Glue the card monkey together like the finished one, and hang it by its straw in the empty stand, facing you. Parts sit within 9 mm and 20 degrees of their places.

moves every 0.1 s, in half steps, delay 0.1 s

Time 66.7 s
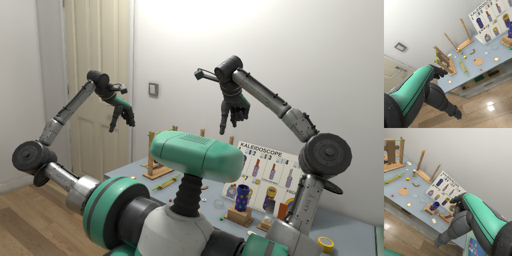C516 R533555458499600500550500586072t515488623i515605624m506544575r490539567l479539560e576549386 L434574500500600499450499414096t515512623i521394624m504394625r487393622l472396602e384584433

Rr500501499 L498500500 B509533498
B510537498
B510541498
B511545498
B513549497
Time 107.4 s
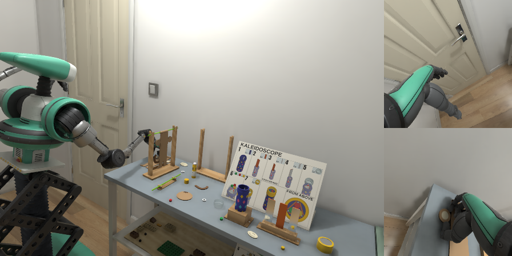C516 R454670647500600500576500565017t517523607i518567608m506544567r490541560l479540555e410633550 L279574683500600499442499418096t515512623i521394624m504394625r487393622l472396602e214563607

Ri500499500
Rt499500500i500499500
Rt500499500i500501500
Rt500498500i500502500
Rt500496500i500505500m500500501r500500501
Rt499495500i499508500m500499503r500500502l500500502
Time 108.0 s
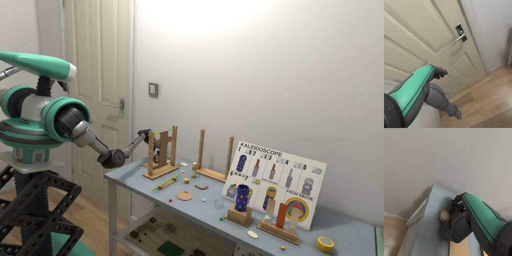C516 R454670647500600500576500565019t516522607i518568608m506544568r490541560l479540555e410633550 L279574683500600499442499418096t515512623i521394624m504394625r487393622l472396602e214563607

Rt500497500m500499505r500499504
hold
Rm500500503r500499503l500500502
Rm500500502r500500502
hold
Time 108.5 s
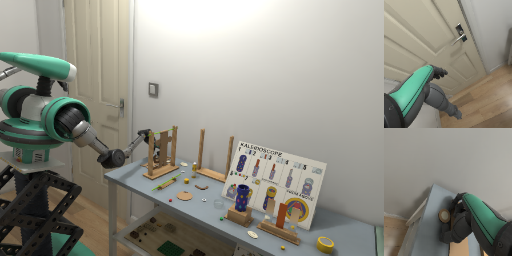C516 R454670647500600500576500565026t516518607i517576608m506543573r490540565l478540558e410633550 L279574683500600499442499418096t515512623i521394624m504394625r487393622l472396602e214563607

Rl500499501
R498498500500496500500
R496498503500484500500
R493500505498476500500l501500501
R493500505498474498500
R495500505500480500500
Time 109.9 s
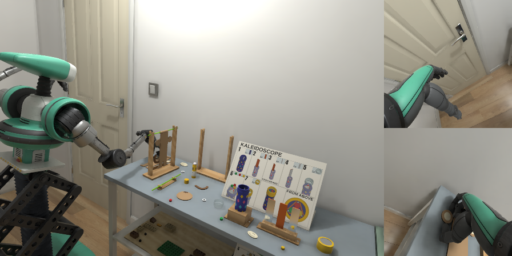C516 R452670648500600500562500578026t516518607i517576608m506543574r490540566l479539559e411632549 L279574683500600499442499418096t515512623i521394624m504394625r487393622l472396602e214563607

R498500500i500495500
Ri500497500
hold
Rt501502500
Rt500500499i500497499
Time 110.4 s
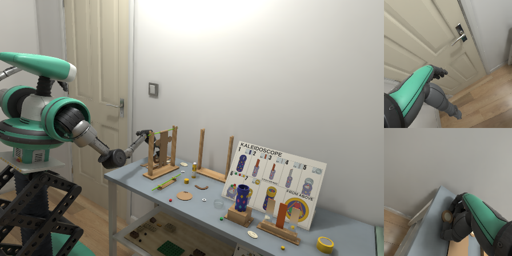C516 R452670648500600500562500578018t516523607i517569608m506543574r490540566l479539559e411632549 L279574683500600499442499418096t515512623i521394624m504394625r487393622l472396602e214563607

Rt501502499i501495498m500500497r500500497l500500497
Rt500502499
Rt500504499m500500497r500500497
R502498500t500503499m500500497r500500497l500500498
R506498499m500500497l500500498
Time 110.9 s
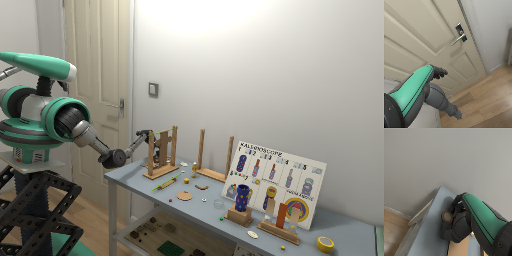C516 R452670648500600500562500578018t517523607i517569608m506543571r490540563l479540557e411632549 L279574683500600499442499418096t515512623i521394624m504394625r487393622l472396602e214563607

R508500499i500496499m500500497r500501498l500501498
Rt499502499i500497499
Rt499501499
Rm500500501r500500501l501500501
Rm500500502
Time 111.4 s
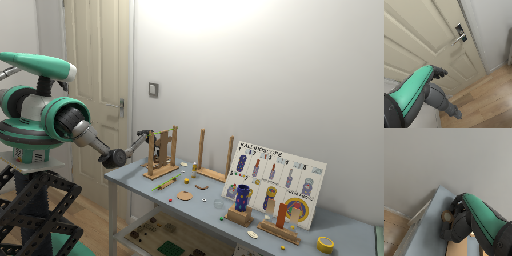C516 R453670648500600500563500578018t517523607i517569608m506543567r490541560l478541554e412632549 L279574683500600499442499418096t515512623i521394624m504394625r487393622l472396602e214563607

Rr500500502l500499502
Rm500500502
R500498500i500499500m500500501l500500501
R500496500t501500500i500499500m500500499r500500499l500501499
R500492500t500499500i500501500
R500490500t500498500i500502500
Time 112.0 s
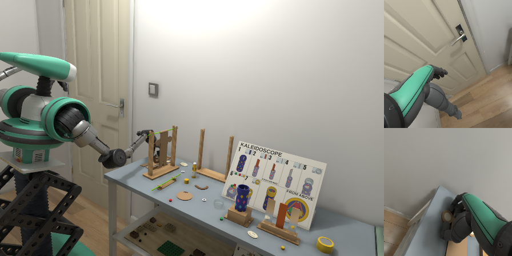C516 R453669648500600500562500578018t517523607i517569608m506543569r490541562l478540556e412632549 L279574683500600499442499418096t515512623i521394624m504394625r487393622l472396602e214563607

R500488500t499497500i499504500
R500486498t499497500i499505500m500500503r500500502l501499502
R500476498i500503499m500500504l501499503
R500458500t500499500m500500504r500499503l501499503
R500450500m500500503r500500502l500500502
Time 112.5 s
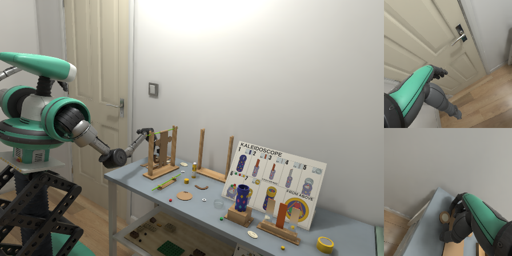C516 R453665648500600500563500578024t516519607i516574608m506543572r490541563l479540558e413631549 L279574683500600499442499418096t515512623i521394624m504394625r487393622l472396602e214563607

R500458500r500500502l500500501
R500474500l500500501
R500488500500498500500
hold
hold
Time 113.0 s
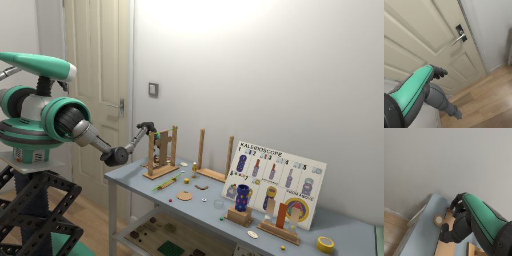C516 R453657648500600500562500579024t516519607i517574607m506543574r490540565l479539559e414629550 L279574683500600499442499418096t515512623i521394624m504394625r487393622l472396602e214563607

hold
Rt500500501i500501502m500500501
Rt501496508i500508511m500501512
Rt501486516i501519517m499510532
Rt499475515i504526513m499539546
Rt498475508i506521505m501559537
Rt499484501i506510500m501545517
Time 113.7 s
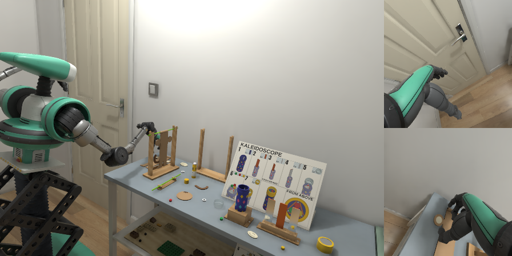C516 R453657648500600500562500579054t517505622i518595624m505554608r490540565l479539559e414629550 L279574683500600499442499418096t515512623i521394624m504394625r487393622l472396602e214563607

Rt499493499i504503499m501525501
Rt500497499i502501500m500511499
hold
Rt500499500
hold
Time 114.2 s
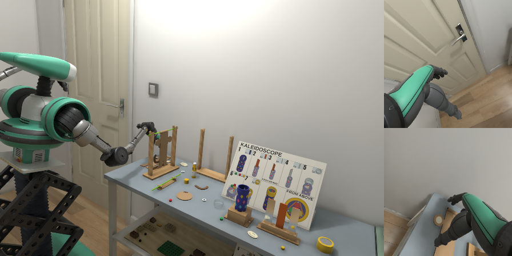C516 R453657648500600500562500579096t515488623i524606624m506606625r490540565l479539559e414629550 L279574683500600499442499418096t515512623i521394624m504394625r487393622l472396602e214563607

R500494500t500506501i500497501m500495500
R500472500i500495501m500494500
R500444500t500505501m500494500
R500412500t500504501m500498501
R500390498t499500500i500499500m500499500
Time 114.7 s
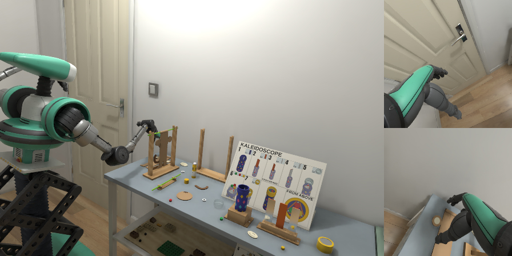C516 R453649648500600500562500579091t515494624i524601625m506600625r490540566l479539559e415627552 L279574683500600499442499418096t515512623i521394624m504394625r487393622l472396602e214563607

R500376498i500499500
R498374500t500499500
R498374500
R499374494
R503376481500504500500
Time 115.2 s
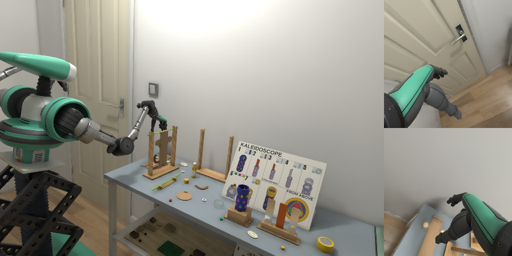C516 R453620648500600500562500579090t515494624i524600625m506599625r490540566l479539559e420617559 L279574683500600499442499418096t515512623i521394624m504394625r487393622l472396602e214563607

R505384460500508500500
R507408429500512500500
R510434404500516500500
R516464389498518500500
R517484385498518500500e548508420
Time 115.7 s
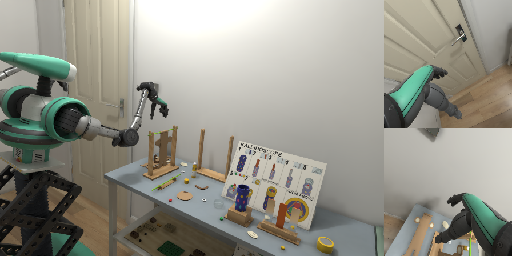C516 R455593632501600501569499572090t515494625i524600625m506600625r490540566l479539559e426608558 L279574683500600499442499418096t515512623i521394624m504394625r487393622l472396602e214563607

R516496381498520500500e572490374
R517502375498520500500e573474350
R516504371498520502500e552470348
R517502373498520502500e536462345
R519500374498522502500e520444335
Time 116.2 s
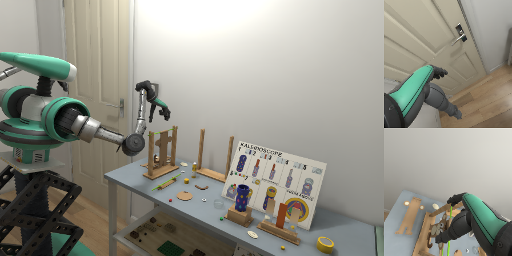C516 R459592603501600500580499560090t515494625i524600625m506600625r490540566l479539559e439605530 L279574683500600499442499418096t515512623i521394624m504394625r487393622l472396602e214563607

R526502377498522502500e501424323
R534500388498522502500e483428346
R537498403498522500500e476474405
R546498412500522500500e476514448
R562500409500526500500e476526458
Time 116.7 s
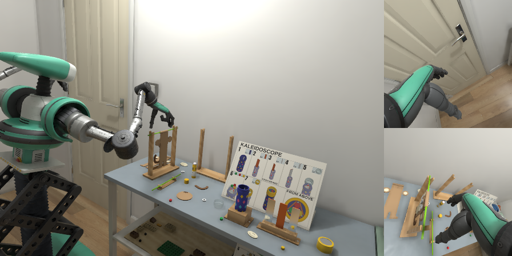C516 R467591572501600500591499542090t515494625i524600625m506600625r490540566l479539559e439591492 L279574682500600499442500418096t515512623i521394624m504394625r487393622l472396602e214563607

R580500405498528500500e480526469
R588498406498530500500e484524483
R593506409500532500500e488522492
R591520413500532500500
R585544423498528498500
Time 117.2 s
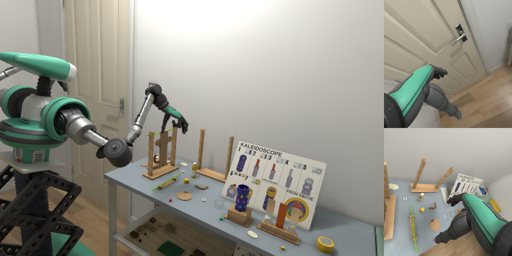C516 R489592546500600501599500515090t515494625i524600625m506600625r490540566l479539559e433599485 L279574682500600499442500418096t515512623i521394624m504394625r487393622l472396602e214563607

R570576438498522498500
R551604456498516500500
R528622474498510500500
R512628490e453566491
R504630497e449560489
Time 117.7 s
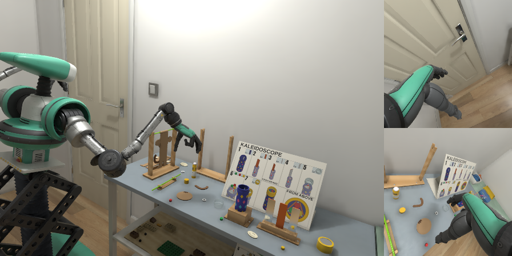C516 R502615534500600500600500500090t515494625i524600625m506600625r490540566l479539559e425614484 L279574683500600499442499418096t515512623i521394624m504394625r487393622l472396602e214563607

R502630500e449562500
R500628500
R500624502
R502618502
R502600500
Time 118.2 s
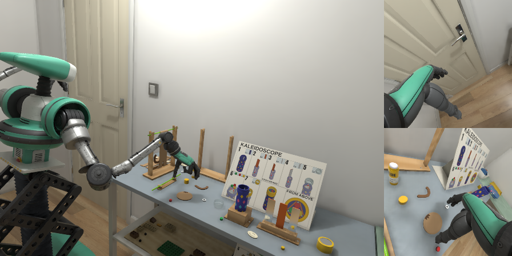C516 R503646533500600499600500500090t515494625i524600625m506600625r490540566l479539559e415625484 L279574683500600499442499418096t515512623i521394624m504394625r487393622l472396602e214563607

R500574498
R500544500
R500518500
hold
R500498500
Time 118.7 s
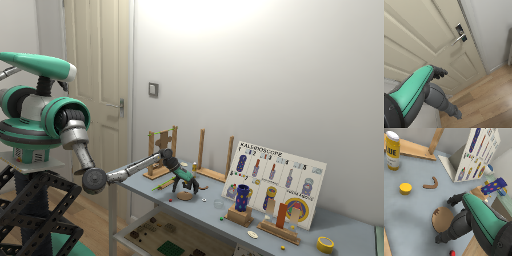C516 R503663533500600499600500500090t515494625i524600625m506600625r490540566l479539559e410630485 L279574683500600499442499418096t515512623i521394624m504394625r487393622l472396602e214563607

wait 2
R500500498
R501504496
R503508495
R503510495
R500510498
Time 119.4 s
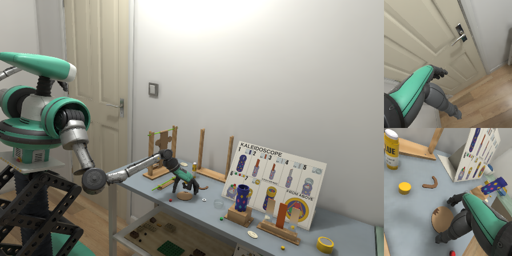C516 R503664533500600499600500500090t515494625i524600625m506600625r490540566l479539559e410630485 L279574683500600499442499418096t515512623i521394624m504394625r487393622l472396602e214563607

R500508500
R500504500
R500504500
R500504500
R500504500
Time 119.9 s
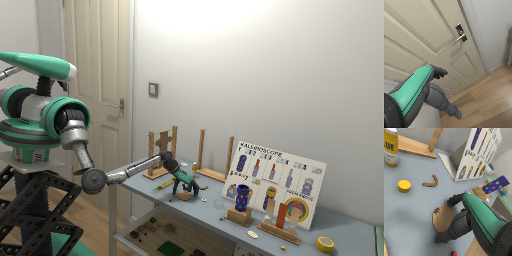C516 R503666533500600499600500500090t515494625i524600625m506600625r490540566l479539559e409630485 L279574683500600499442499418096t515512623i521394624m504394625r487393622l472396602e214563607

R500504500
R500504500
R500504500
R500504500
R500506500
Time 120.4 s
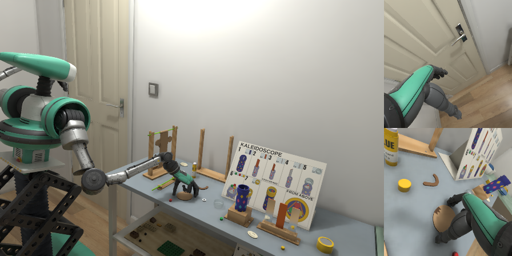C516 R503667533500600499600500500090t515494625i524600625m506599625r490540566l479539559e409631485 L279574683500600499442499418096t515512623i521394624m504394625r487393622l472396602e214563607

R500500500
Rm501500501
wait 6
R500500500
hold
hold
Rt500504500i500495500m500496500
hold
Rt500504500i500495500m500496500
Rt500504500i500495500m500495500
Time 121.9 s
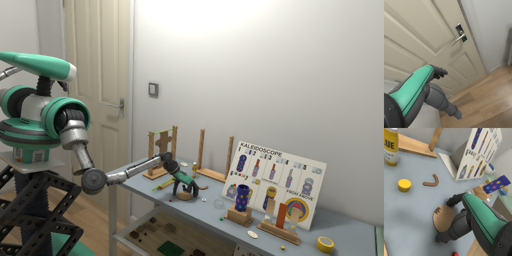C516 R503666533500600499600500500083t515498625i524595625m507597625r490540566l479539559e409631485 L279574683500600499442499418096t515512623i521394624m504394625r487393622l472396602e214563607

Rt500504500i500495500
Rt500504500i500495500m500495500
Rt500504500i500495500m500495500
Rt500504500i500495500m500495500
Rt500499500i500501500m500495500
Rt500504500i500498500m500498500
Rt500508501i500496500m500498500r500500499l500500499
Rt500509501r500500498l500500498
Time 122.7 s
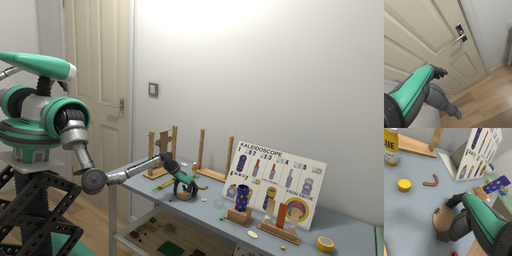C516 R503666533500600499600500500072t515501624i524588625m506589625r490540565l479539559e409630485 L279574683500600499442499418096t515512623i521394624m504394625r487393622l472396602e214563607

Rt500509500m500497499r500500497
Rt500508500l500500498
Rm500497500
Rt500507500i499495500m500496500
hold
Rt500508500i500496500m500494500r499501499l501500499
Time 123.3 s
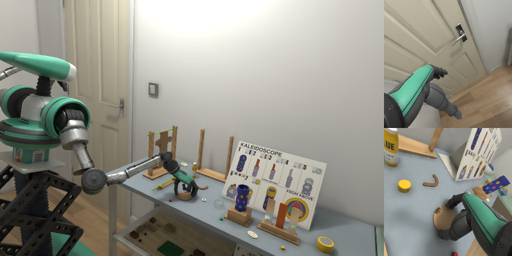C516 R503666533500600499600500500063t515508625i524584625m506588625r490540562l478540557e409630485 L279574683500600499442499418096t515512623i521394624m504394625r487393622l472396602e214563607

Rt501509500i500496500r499501498
Rt501509500i500495500m500494500l500501498
Rt501509500m500494500
Rt501510500i499495500m500493500r500501499
Rt501511499i499494500m500492499r500501499l501500499
hold
Rt501513499i499493500m500491499r500500498l500500499
Rt501515499l500500499
Rt501516498i499492499m500490498r500501498l500501499
hold
Rt501518498i499491499m500489498l500501499
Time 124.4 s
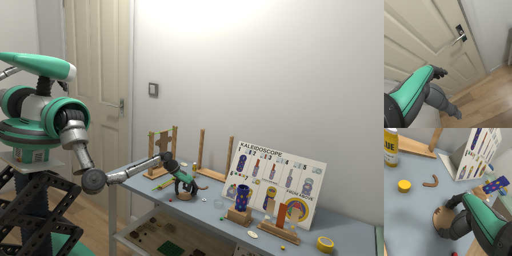C516 R503666533500600499600500500060t515510625i524583625m506587625r490543558l478542552e409630485 L279574683500600499442499418096t515512623i521394624m504394625r487393622l472396602e214563607

Rt501520498i499490499m500488498r500500499l500500499
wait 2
R498502498
R498500498r500501499l500500499
R500496500
R500492500
R500486500
R500484500
R500478502
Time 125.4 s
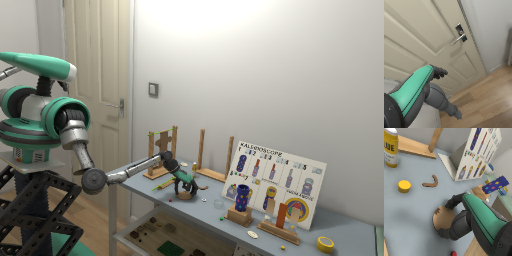C516 R503665533500600499600500500059t514510625i524583625m507587625r490543556l478541551e410630485 L279574683500600499442499418096t515512623i521394624m504394625r487393622l472396602e214563607

R501468506502498500500
R508438521502492500500
R514414540500484500500
R523418569498474500500
R532440594500466500500
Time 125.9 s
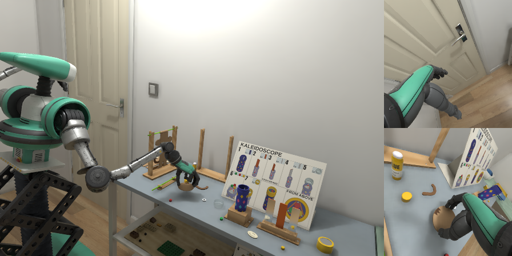C516 R505649539500600500600500509059t514510625i524583625m507587625r490543556l478541551e419624487 L279574682500600499442499418096t515512623i521394624m504394625r487393622l472396602e214563607

R539458609500460500500
R542470612500456500500
R544476614502456500500
R544478614504456499500
R541478608504458499500
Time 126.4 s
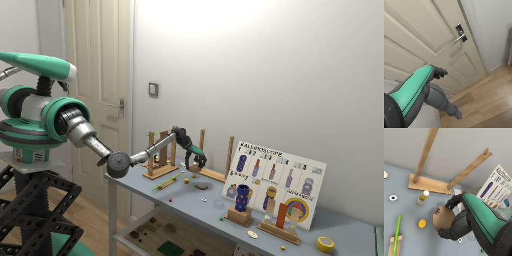C516 R516640568499600499589501545059t514510625i524583625m507587625r490543556l478541551e435613505 L279574683500600499442499418096t515512623i521394624m504394625r487393622l472396602e214563607

R535484599502464500500
R524500573502474498500
R513518544502484498500
R505518517
hold
